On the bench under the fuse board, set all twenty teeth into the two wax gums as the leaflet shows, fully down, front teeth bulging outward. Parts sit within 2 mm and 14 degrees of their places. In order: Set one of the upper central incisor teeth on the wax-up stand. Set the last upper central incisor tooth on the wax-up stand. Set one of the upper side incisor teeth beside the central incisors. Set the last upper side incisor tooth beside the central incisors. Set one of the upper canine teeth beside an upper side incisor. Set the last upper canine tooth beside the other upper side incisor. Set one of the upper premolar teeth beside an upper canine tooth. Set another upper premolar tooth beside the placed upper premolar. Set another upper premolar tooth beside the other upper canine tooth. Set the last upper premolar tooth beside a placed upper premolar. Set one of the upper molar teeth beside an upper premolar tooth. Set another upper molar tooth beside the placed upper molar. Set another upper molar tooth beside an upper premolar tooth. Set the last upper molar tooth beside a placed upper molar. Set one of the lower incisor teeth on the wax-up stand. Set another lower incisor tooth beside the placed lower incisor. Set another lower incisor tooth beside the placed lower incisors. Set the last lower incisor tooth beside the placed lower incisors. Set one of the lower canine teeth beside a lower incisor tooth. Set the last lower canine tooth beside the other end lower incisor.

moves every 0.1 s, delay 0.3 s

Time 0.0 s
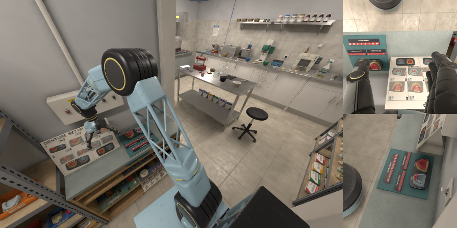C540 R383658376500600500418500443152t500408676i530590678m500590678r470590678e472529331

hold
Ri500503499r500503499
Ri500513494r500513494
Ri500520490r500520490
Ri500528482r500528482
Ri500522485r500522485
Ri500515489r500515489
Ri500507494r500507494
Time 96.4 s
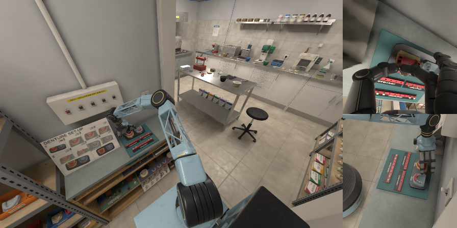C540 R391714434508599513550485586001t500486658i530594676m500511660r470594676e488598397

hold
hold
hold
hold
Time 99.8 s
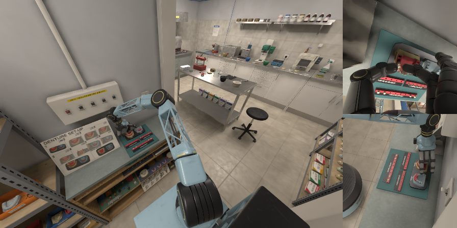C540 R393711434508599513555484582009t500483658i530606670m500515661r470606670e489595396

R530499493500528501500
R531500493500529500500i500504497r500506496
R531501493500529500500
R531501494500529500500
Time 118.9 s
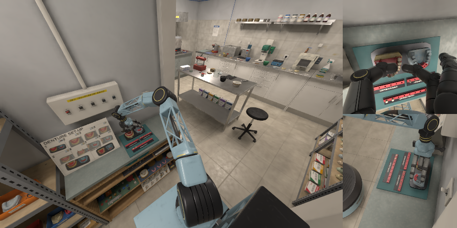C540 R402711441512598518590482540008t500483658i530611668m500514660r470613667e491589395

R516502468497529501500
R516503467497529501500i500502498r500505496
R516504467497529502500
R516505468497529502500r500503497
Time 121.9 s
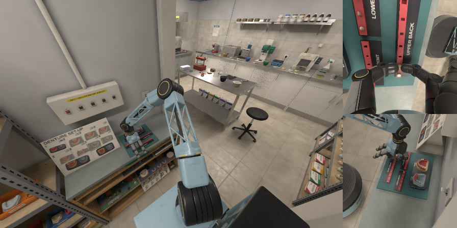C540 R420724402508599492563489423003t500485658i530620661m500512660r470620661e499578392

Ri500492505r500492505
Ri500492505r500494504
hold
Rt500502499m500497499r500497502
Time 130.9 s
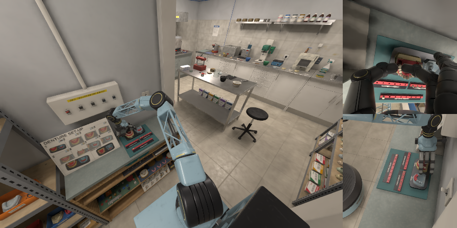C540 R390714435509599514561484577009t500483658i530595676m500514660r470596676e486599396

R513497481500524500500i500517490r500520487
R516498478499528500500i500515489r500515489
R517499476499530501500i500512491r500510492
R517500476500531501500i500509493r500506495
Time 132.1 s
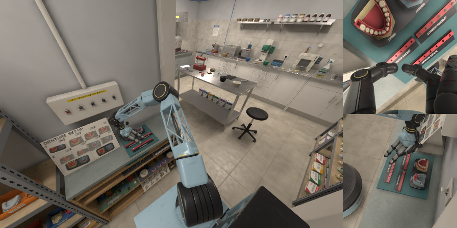C540 R408713409514599500596486476008t500483658i530622659m500514660r470624658e494581392

R512511482500529500500i500504496
R508511488500526500500
R505509494500520500500
R502506498500512500500
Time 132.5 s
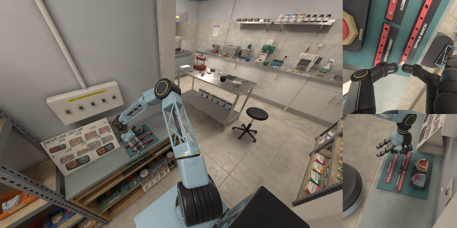C540 R414717400512599494576487436008t500483658i530622659m500514660r470625657e496577391

R501503499499505500500
hold
R500500501500500500500
hold
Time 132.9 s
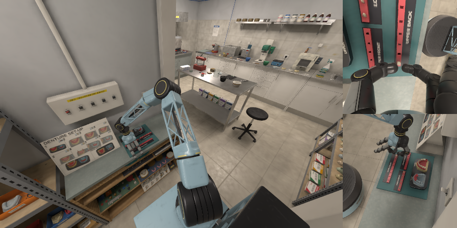C540 R415720398510599492561487422008t500483658i530622659m500514660r470625657e496576390

hold
hold
hold
R500506499
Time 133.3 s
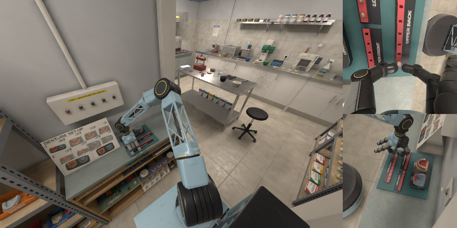C540 R415720398510599492561487422008t500483658i530622659m500514660r470625657e495576390

R500511499
R500511500
R500506500t500502500i500503497m500498500
R500503500500499500500t500505500m500495500
R500501500500498500500m500495500
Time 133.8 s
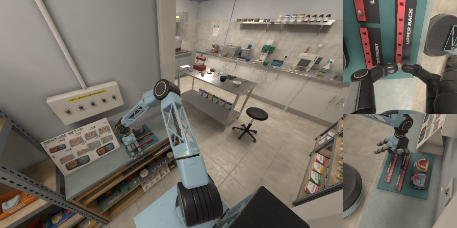C540 R415723398510599492561487422008t500483658i530622659m500514660r470625657e495579391

Rt500499500i500503497m500495500
Rt500500499i500503498m500497498r500499501
Rt500502497i500499500m500495496r500493506
Ri500496503
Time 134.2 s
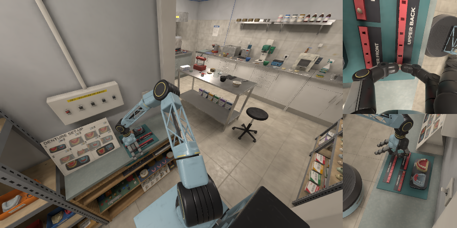C540 R415724398511599492562487423003t500486659i530621660m500512661r470625657e494579391

Rt500504498i500492506r500493506
Rt500505498i500492506m500495497r500492506
Ri500492506m500494497r500492506
Ri500492505r500492506
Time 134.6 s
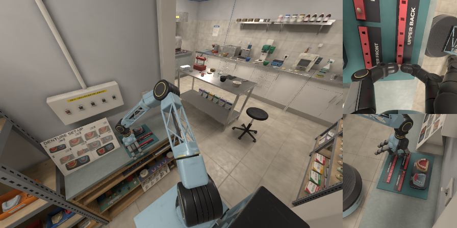C540 R415724398511599492562487423003t500485658i530618662m500511660r470619662e494579391

Ri500492505r500492505
R500500500i500492505r500492505
Ri500492505r500493504
R500497500i500492505r500493504
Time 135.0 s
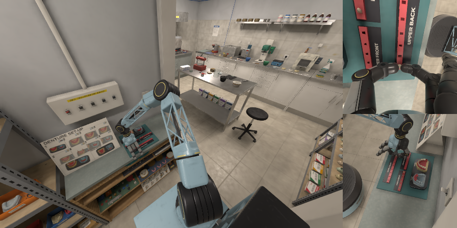C540 R415724398511599492562487423003t500485658i530608669m500512660r470609669e494579391

R500493500
R500488500
R500485501500499500500i500498501r500497501
R497484505500492500500
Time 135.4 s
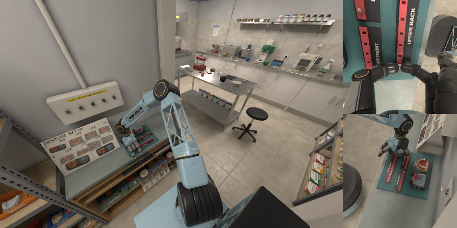C540 R415723398511599492562487423003t500485658i530599675m500512660r470601674e495578391

R493484509500483499500r500497501
R488485516500476499500r500496501
R484487521500472499500
R483490524500471499500
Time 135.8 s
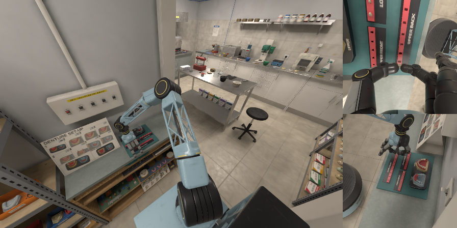C540 R414716400512599494572487431003t500485658i530598676m500512660r470598675e496576390

R482491524500471499500
R482493525501471499500
R482494526501471499500
R482496525501471499500
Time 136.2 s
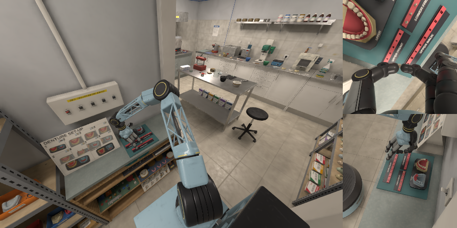C540 R407711410515599499593485467003t500485658i530598676m500512660r470594676e493581392

R482497525502471499500
R482498525502471500500
R482499525501471500500
R482501526501471500500
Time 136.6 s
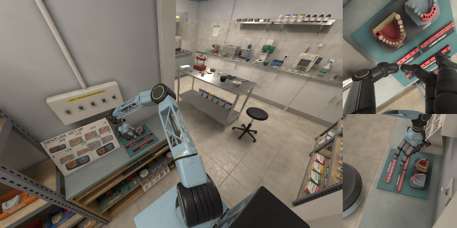C540 R399709421515599506598484510003t500485658i530598676m500512660r470594676e488587393

R482504525502472500500
R485504519502474500500
R490504513502477501500
R494503509502484501500
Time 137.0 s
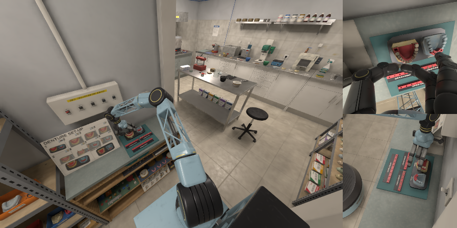C540 R391709432512598513585483550003t500485658i530598676m500512660r470594676e485594394

R497503505501491501500
hold
hold
hold
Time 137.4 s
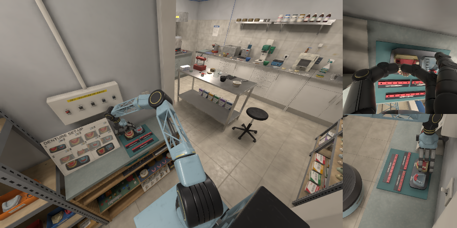C540 R388711437508598517569482570003t500485658i530598676m500512660r470594676e485597395

hold
hold
hold
hold
R500503500
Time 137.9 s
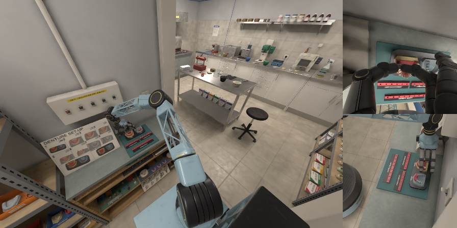C540 R388711437507598517569483570003t500485658i530598676m500512660r470594676e485597395

R500506501
R500506501
R500504500
hold
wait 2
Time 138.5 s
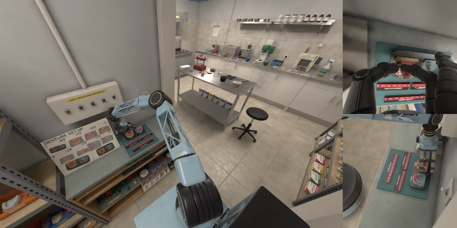C540 R388713437507598517569483570003t500485658i530598676m500512660r470594676e485598396

R500501499
R499502499
R499502499
R500502500
R500503500
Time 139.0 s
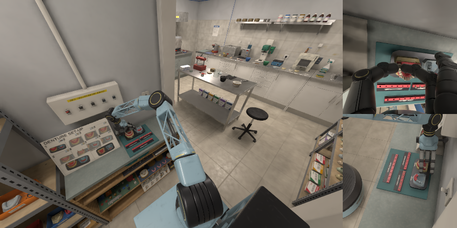C540 R387714437507598517569483570003t500485658i530598676m500512660r470594676e484599396

R500504500
hold
hold
hold
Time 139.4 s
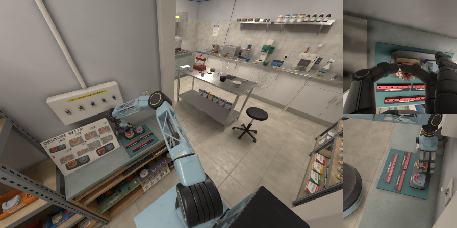C540 R388715437507598517569483570003t500486658i530598676m500512660r470594676e484599396

hold
hold
Rt500502499m500497499
R500500499500501500500t500500499m500499500
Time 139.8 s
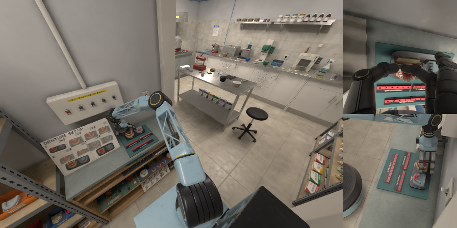C540 R388715437507598517569483570003t500486658i530598676m500512660r470594676e484599396

Rt500499500m500501500
R500500500500501500500
Rt500498501m500501500
R500499500t500498500i500502499m500502500r500502499
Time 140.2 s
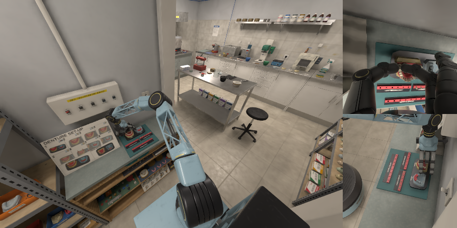C540 R388715437507598517570483569004t500486657i530598676m500512660r470594676e484599396

R500494500t500496500i500503498m500505500r500504498
R502490500500501500500t500501500m500501500
R510490502499508500500t500501500i500513492m500499500r500515493
R520494503498517501500i500516490m500497500r500519489
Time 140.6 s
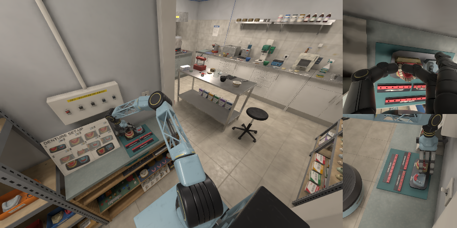C540 R387714437507598517570483569008t500484658i530599675m500515660r470595675e484599395

R529498504498523501500i500518488r500516490
R534499504498526502500i500514490r500515489
R535499504497528502500i500510492
R535499505497529502500r500508494
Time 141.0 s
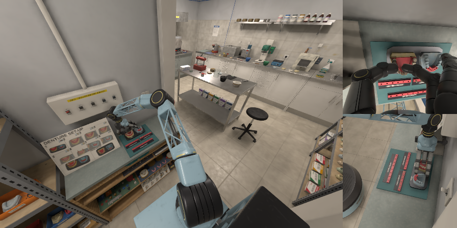C540 R395711438510599514584485553006t500484658i530614665m500514660r470613666e489595396

R535501505498528502500i500502498
R536502505498528502500i500504497
R536502504498528503500
R535503504499528503500i500502498
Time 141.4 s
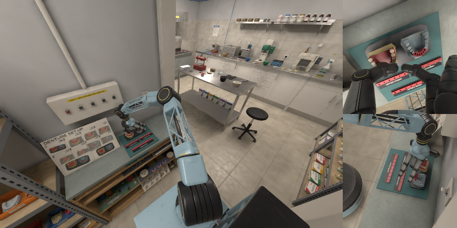C540 R410711439510599506598489513006t500484658i530621660m500513660r470624657e500591398

R535505503499528503500i500501499
R535506504499528503500
R535508505500528503500r500500499e524489498
R533509504500528503500e522489497
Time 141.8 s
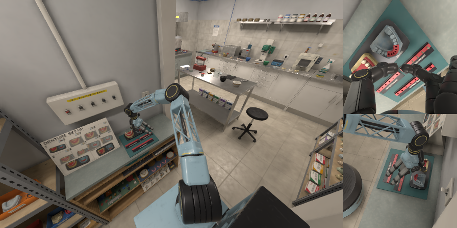C540 R425713441507600501596494471006t500484658i530625657m500513660r470624657e512587398

R527511503500527503500r500501499e517492497
R520512503501524503500e511495498
R511510501501517502500
R504507501500511501500
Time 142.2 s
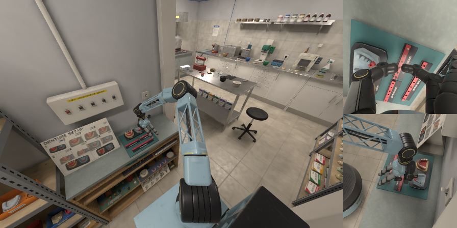C540 R439717443502600499575498434006t500484658i530625657m500513660r470624657e521582397

R501504500500505500500
hold
R500499499500500500500
hold
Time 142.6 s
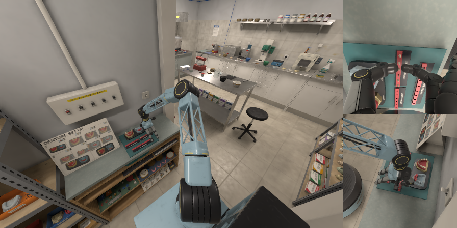C540 R442721443500600500562500421006t500484658i530625657m500513660r470625657e523582397

hold
hold
hold
R499506500
R499511501
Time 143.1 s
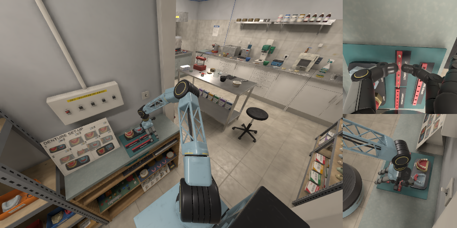C540 R442720443500600500562500421006t500484658i530625657m500513660r470625657e523582397

R499511501
R500507500
hold
R500501500t500501500m500498500
